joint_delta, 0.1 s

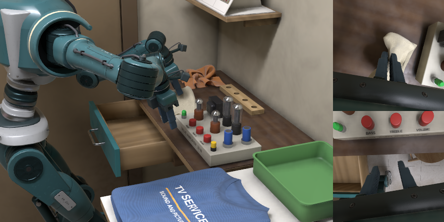R joints 87 77 -105 138 -118 69 -117, 346 -267 895, 27 4 -96, 6 -100 -3, 39. L joints 35 -10 -40 91 1 -104 35, 500 -36 887, 41 -3 -91, -11 -99 -1, 7. Torso joints 394. Base. Camera -286 -1537 1567, 40 82 -41, 90 -44 -1

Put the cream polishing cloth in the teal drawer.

R499500499500499499500500 L500503495508502500500501 B500500500
